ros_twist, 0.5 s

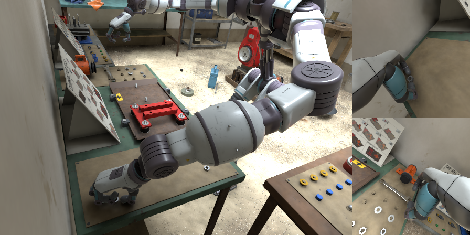R 646 -462 178, 0 0 -100, 100 9 0, 23, tips 24 28 133, 25 88 135, 9 54 93. L 900 445 0, 0 0 -100, -91 41 0, 16, tips 24 -32 133, 26 -83 135, 8 -54 93. Base. Camera 979 856 608, -42 -70 -57, -89 44 12

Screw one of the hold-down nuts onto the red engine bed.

right_twist: {linear: {x: 0.000, y: 0.000, z: 0.000}, angular: {x: 0.00, y: 0.00, z: 0.00}}
right_gripper: {position: 0.023}
right_thumb: {thumb_x: 0.000, thumb_y: 0.000, thumb_z: 0.000}
right_index: {index_x: 0.000, index_y: 0.000, index_z: 0.000}
right_middle: {middle_x: 0.000, middle_y: 0.000, middle_z: 0.000}
left_twist: {linear: {x: 0.000, y: 0.000, z: -0.002}, angular: {x: 0.00, y: 0.00, z: 0.00}}
left_gripper: {position: 0.009}
left_thumb: {thumb_x: 0.000, thumb_y: -0.010, thumb_z: 0.000}
left_index: {index_x: 0.001, index_y: 0.013, index_z: 0.001}
left_middle: {middle_x: 0.000, middle_y: 0.000, middle_z: 0.000}
cmd_vel: {linear: {x: 0.000, y: 0.000}, angular: {z: 0.000}}
